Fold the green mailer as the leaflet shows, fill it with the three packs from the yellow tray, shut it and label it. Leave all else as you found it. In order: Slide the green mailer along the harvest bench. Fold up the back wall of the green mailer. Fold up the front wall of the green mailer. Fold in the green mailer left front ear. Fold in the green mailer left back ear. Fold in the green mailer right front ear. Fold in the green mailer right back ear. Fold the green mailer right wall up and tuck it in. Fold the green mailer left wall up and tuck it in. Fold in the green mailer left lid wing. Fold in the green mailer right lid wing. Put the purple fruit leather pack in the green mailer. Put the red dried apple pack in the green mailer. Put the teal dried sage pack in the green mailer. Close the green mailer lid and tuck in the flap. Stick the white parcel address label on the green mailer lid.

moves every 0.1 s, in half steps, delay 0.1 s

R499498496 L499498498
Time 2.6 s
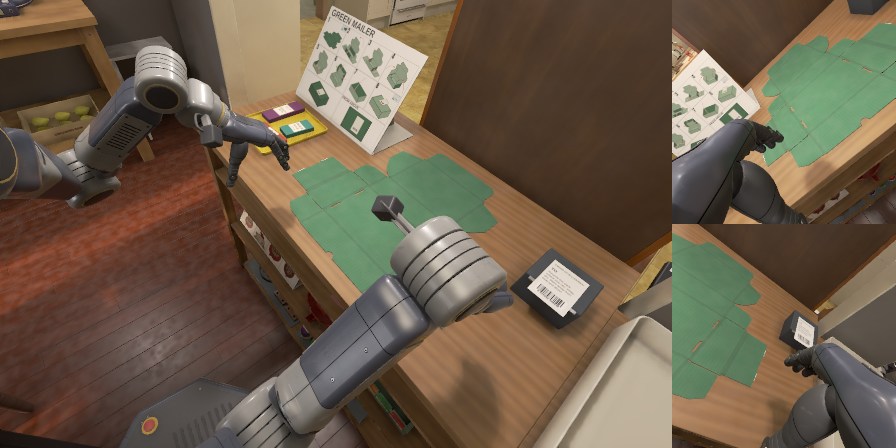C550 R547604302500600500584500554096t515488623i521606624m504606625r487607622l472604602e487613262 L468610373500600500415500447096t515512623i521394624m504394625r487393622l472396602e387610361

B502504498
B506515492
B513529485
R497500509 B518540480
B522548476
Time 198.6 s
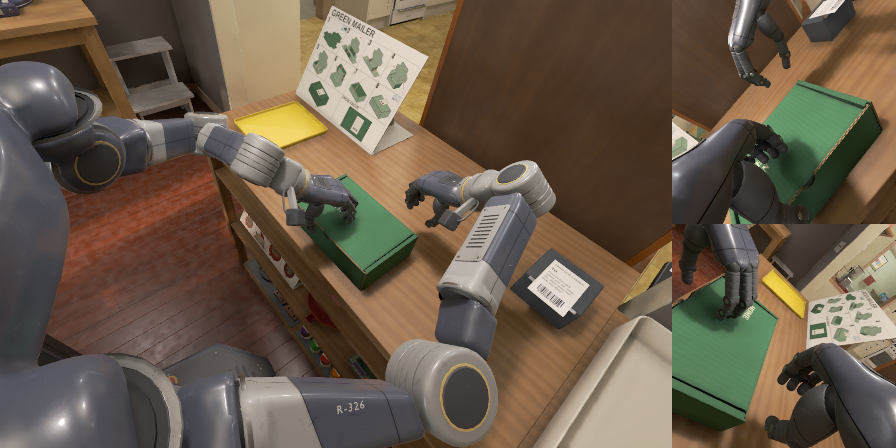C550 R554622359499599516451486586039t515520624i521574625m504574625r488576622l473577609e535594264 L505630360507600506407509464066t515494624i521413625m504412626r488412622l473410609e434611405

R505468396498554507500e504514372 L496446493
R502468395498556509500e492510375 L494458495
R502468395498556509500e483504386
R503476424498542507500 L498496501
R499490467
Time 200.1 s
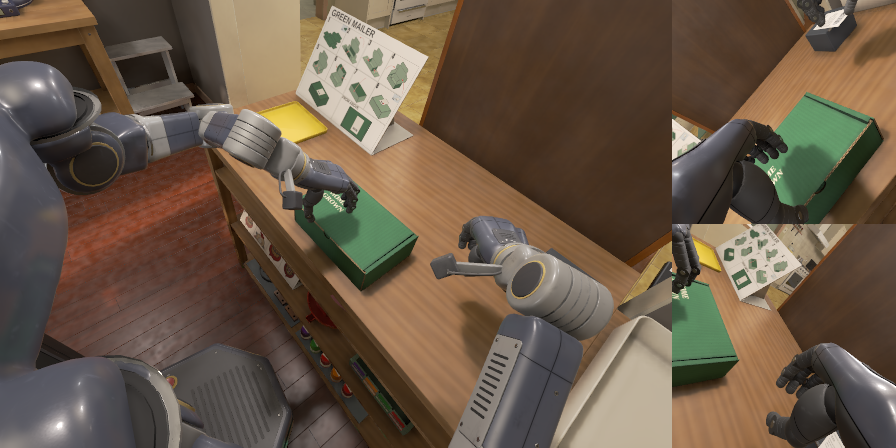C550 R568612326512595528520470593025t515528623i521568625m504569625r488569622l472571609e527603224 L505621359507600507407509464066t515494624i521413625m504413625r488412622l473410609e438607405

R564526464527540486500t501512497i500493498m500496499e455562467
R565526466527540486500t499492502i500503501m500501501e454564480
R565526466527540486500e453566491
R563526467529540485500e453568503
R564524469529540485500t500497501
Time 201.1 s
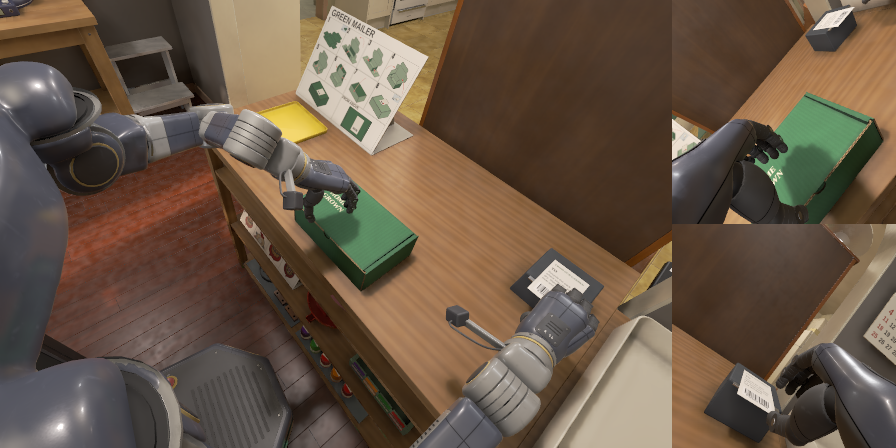C550 R601624311555571545555429544028t515525625i521568625m504568625r488569622l472571609e506633226 L505622359507600507407509464066t515494624i521413625m504413625r488412622l473410609e438607405

hold
R501504502
R510526512501500498500
R520548519505500494500
R526550524
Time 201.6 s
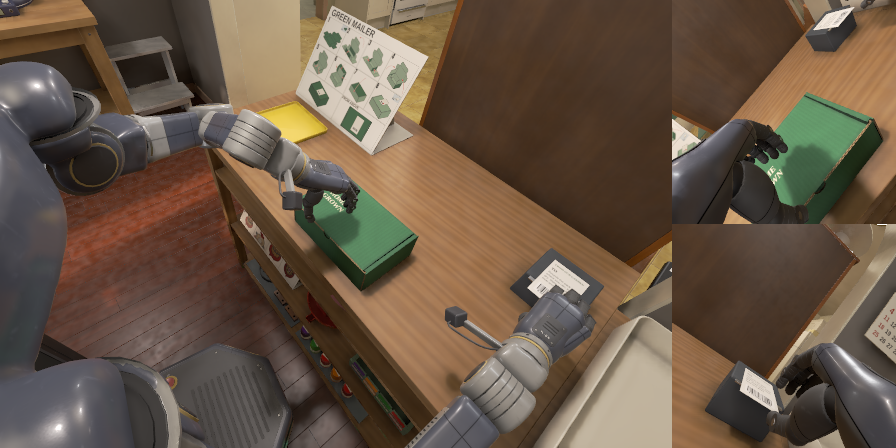C550 R603629313557569545553427543028t515525625i521568625m504568625r488569622l472571609e506634227 L505621359507600507407509464066t515494624i521413625m504413625r488412622l473410609e438607405

R526538524503500497500
R523520522
R522506518
R520500519
R520498517
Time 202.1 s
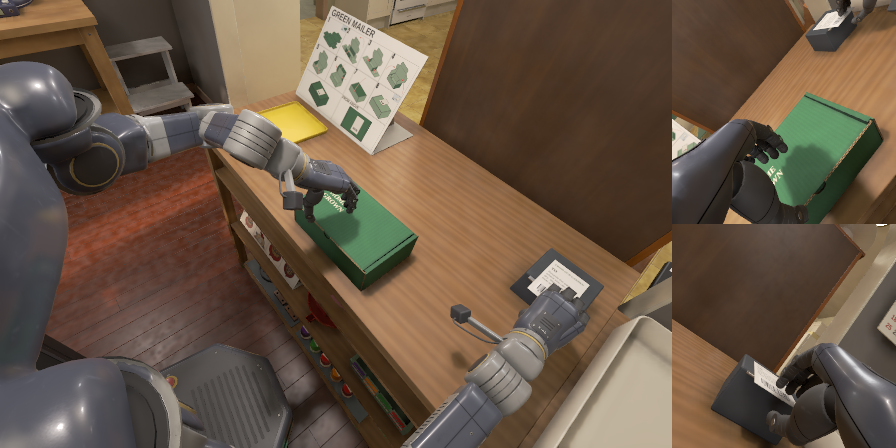C550 R611635320557567546553426542028t515525625i521568625m504568625r488569622l472571609e511631232 L505621359507600507407509464066t515494624i521413625m504413625r488412622l473410609e438607405

R511498509
hold
hold
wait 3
R496498501
hold
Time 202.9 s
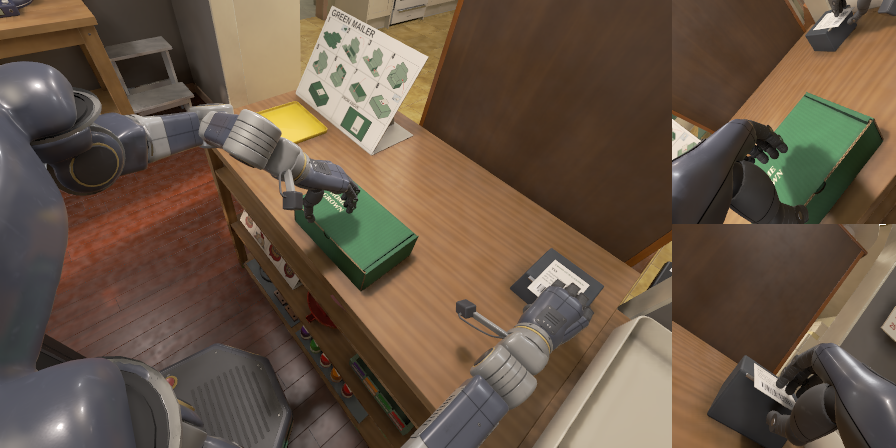C550 R612635321558567546553426542028t515525625i521568625m504568625r488569622l472571609e513630233 L505621359507600507407509464066t515494624i521413625m504413625r488412622l473410609e438607405

R496498501
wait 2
Rt500502500m500499500r500498500l500499500
Rt500506500i500496500m500495500r500494500l500495500
hold
Rt500505500i500496500m500494500r500494500l500495500
Rt500505500i500496500m500494500r500494500l500495500
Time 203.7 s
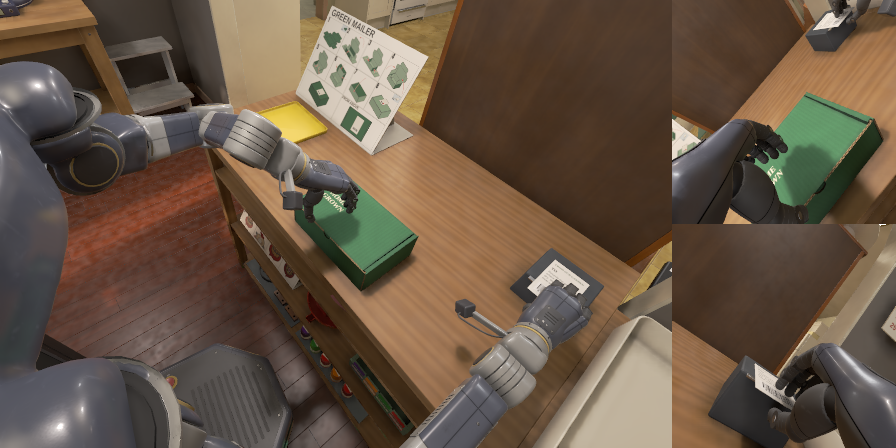C550 R612635321558567546553426542019t515531625i521565625m504564626r488564622l472567609e513630233 L505621359507600507407509464066t515494624i521413625m504413625r488412622l473410609e438607405

Rt500505500i500496500m500494500r500494500l500495500
Rt500505500i500496500m500494500r500494500l500495500
Rt500505500i500495500m500494500r500494500l500495500
Rt500505500i500495500m500499499r500494499l500495500
Rt500507499i500495500l500495500
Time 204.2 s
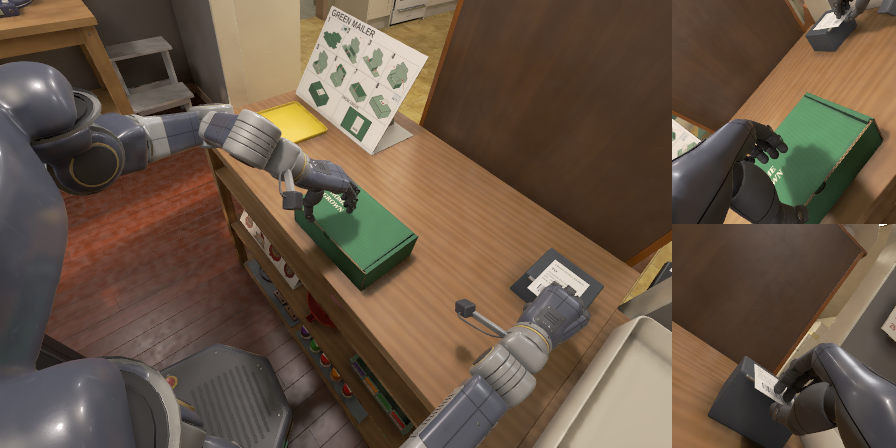C550 R612635321558567546552426542008t515535625i521559625m504558627r488554622l472559609e513630233 L505621359507600507407509464066t515494624i521413625m504413625r488412622l473410609e438607405

Rt500503499i500495500l500495500
Rt500504499i500498500m500499500r500499500
Rt501511496i500497498m500498499r500498499
Rt501512496
Rm500497499
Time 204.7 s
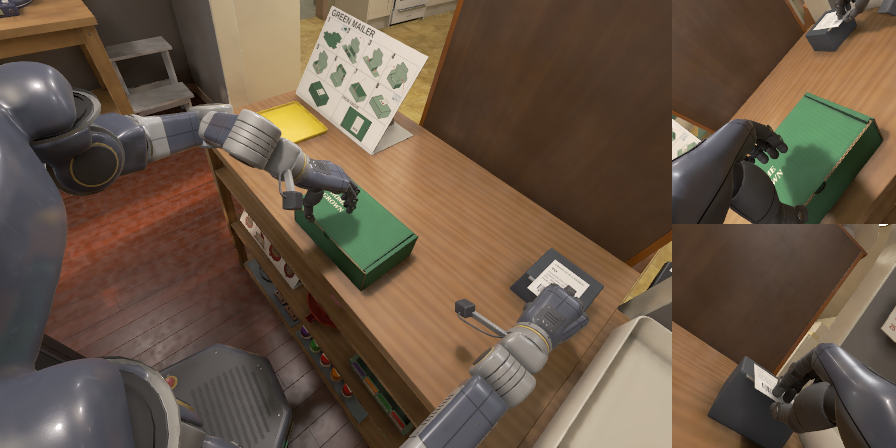C550 R612634321558567546552426542004t515538625i521556625m504557625r487553622l472553609e513630233 L505621359507600507407509464066t515494624i521413625m504413625r488412622l473410609e438607405

Rt501510497i500496499
Rt501510497
Rt501511497i500495499
Rt501512496i499495498m500496498
Rt501513496i499494498
Rt502514495
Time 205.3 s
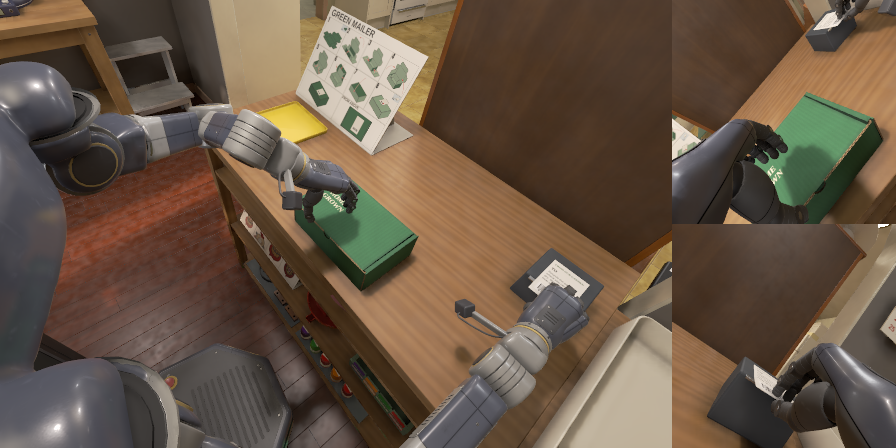C550 R612634321558567547552426542002t515540624i521555625m504557625r487554622l472553609e513630233 L505621359507600507407509464066t515494624i521413625m504413625r488412622l473410609e438607405

R498492499500500500500t502515495i500493498m501495498r501497499
R494478493t502516494i500492497
R489458491i499490496m501495498r501496498
R484432488499500502500
R482418489
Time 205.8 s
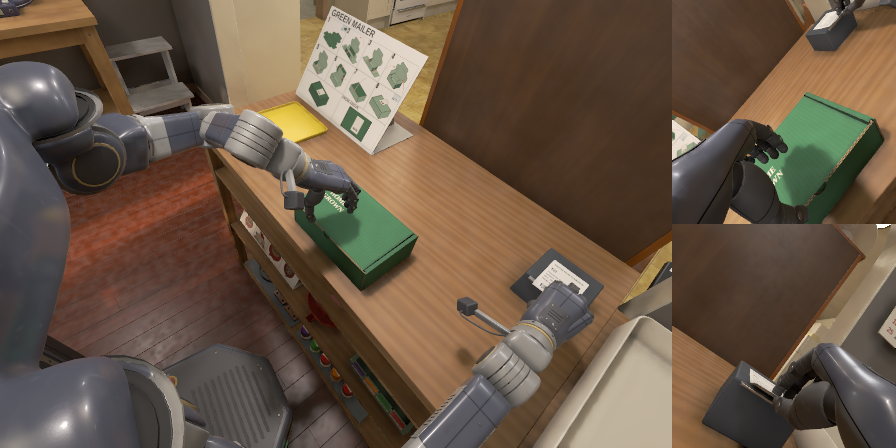C550 R611628320558567546552426542000t515544623i521555625m505556625r488551621l472553609e513630232 L505622359507600507407509464066t515494624i521413625m504413625r488412622l473410609e438607405

R486416489497500503500i500490496m500495498r500501500
R488416493497500505500
R488416493497500503500e529464493
R490438495 L498500501
R494470495
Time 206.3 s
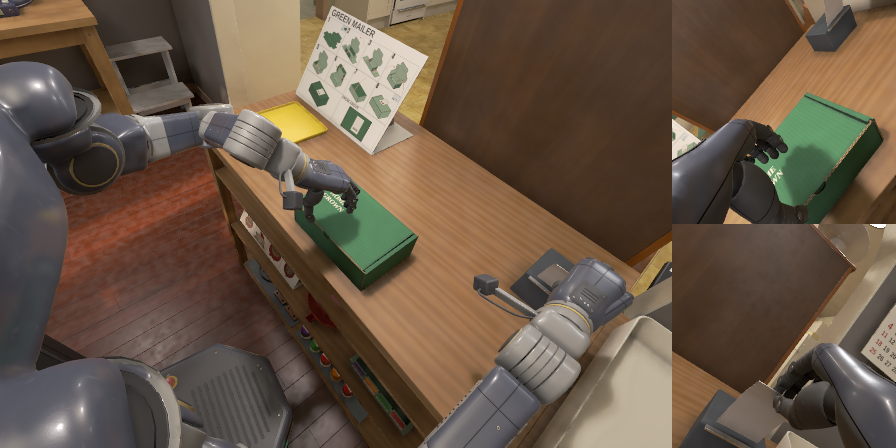C550 R608606317556570545554429544000t515544623i522555625m504556625r488551620l472553609e518623231 L505622359507600507407509464066t515494624i521413625m504413625r488412622l473410609e438607405

R498492499501500502500
hold
R498500501
B495501498
B482503492
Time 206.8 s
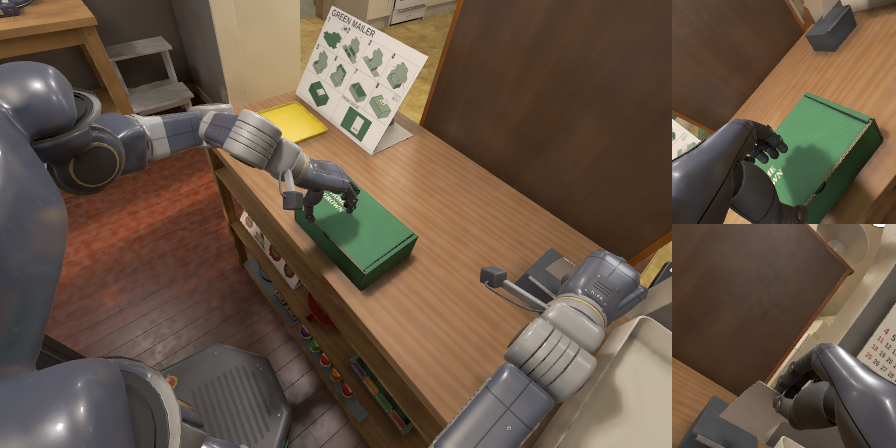C550 R607605317555571544555429544000t515544623i522555625m504556625r488552620l472553609e518623231 L505622359507600507407509465066t515494624i521413625m504413625r488412622l473410609e437607405

B467505486
B459507483
B462506484
B473504488
R509510510498500501500
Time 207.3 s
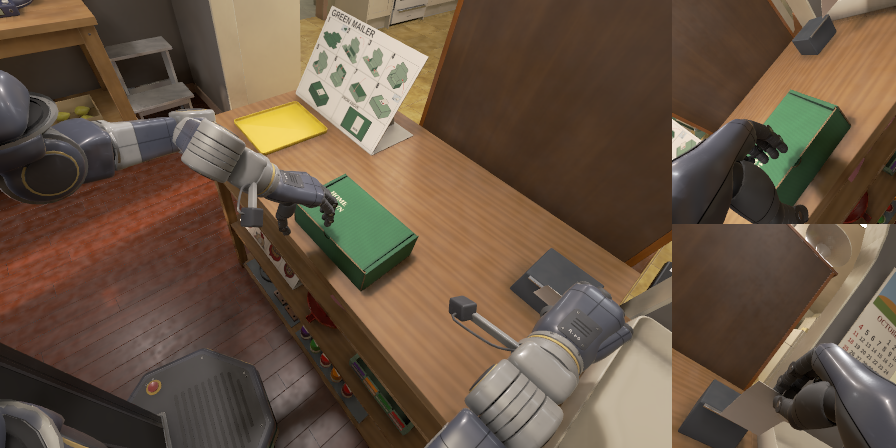C550 R589602298558570542557428541000t515544623i522555625m504556625r488552620l472553609e497623218 L489620346508599507405510470066t515494624i521413625m504413625r488412622l473410609e426607397

hold
hold
R502500499
Rt501510496i499489495r500501500
hold
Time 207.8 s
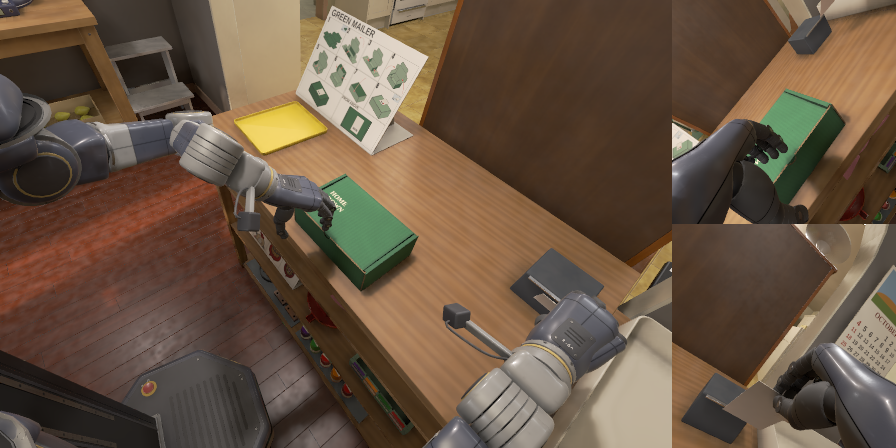C550 R592605300557571541557429541000t515544623i522555625m504556625r488552620l472553609e498623219 L492622348507600506405509470066t515494624i521413625m504413625r488412622l473410609e427607397

hold
hold
hold
hold
R458498533 L500492542499510498500t500495500i500505500m500505500r500505500l500506500
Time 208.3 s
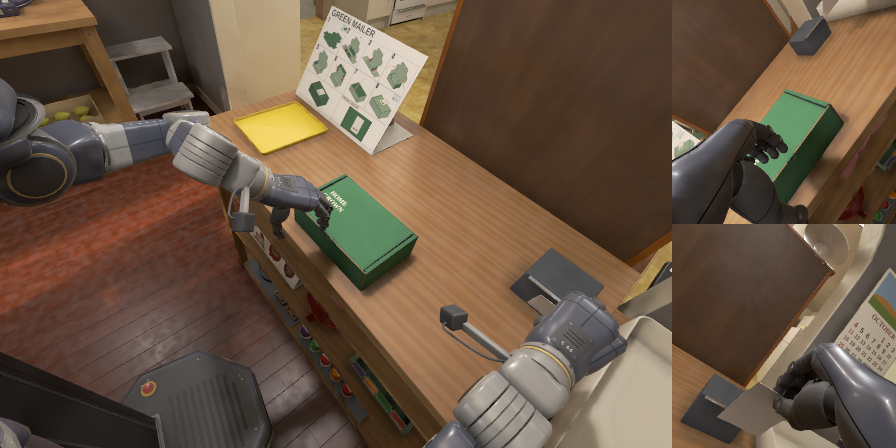C550 R591604300558571541557429541000t515544623i522554625m504555625r488552620l472553609e497623219 L491622347507600506405509470066t515494624i521413625m504413625r488412622l473410609e427607397

R420498568500498500500 L502486585499522496500t500488500i500512500m500512500r500512500l500513500
R405496587500496500500 L503486608497526497500m500512500r500512500
R407498586 L505486607497526497500t500496500i500502500m500501500r500506500l500504500e410506520
R409500581500498500500 L507486602499524496500t501483497i500509499m500504499r500503500l500501500
R411500579500496500500e489518549 L509484600499524496500t500500499i500501500m500501500
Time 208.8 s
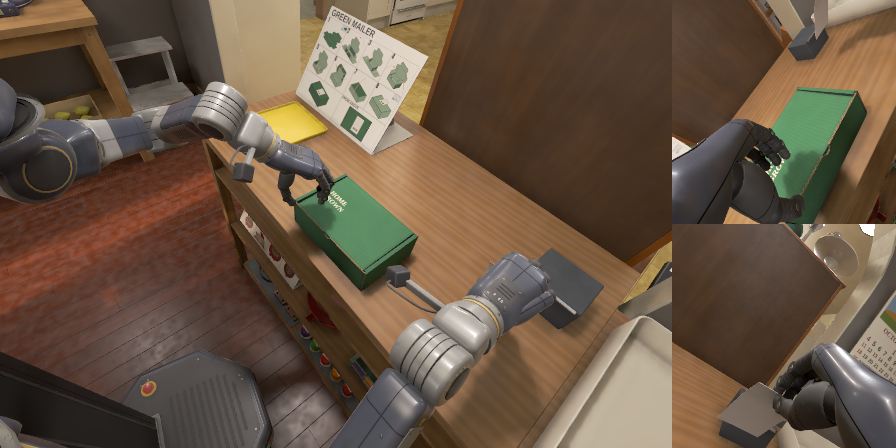C550 R568604321557571542556429542000t515544623i522554625m504555625r488552620l472553609e493633232 L493618373511599502401511491042t515481624i521424625m504422625r488424622l473422609e403609404

R411500579500496500500e494512550 L508486598499526496500t501486498i500510499m500507499
R409500581500496500500e495510554 L506486598499526496500t500505501i500498500m500501500
R409500581e496506557 L507486600499526496500
R411500581500498500500e497502559 L507486594501524496500t499507501
R411500579500496500500e497498561 L502490556501514498500
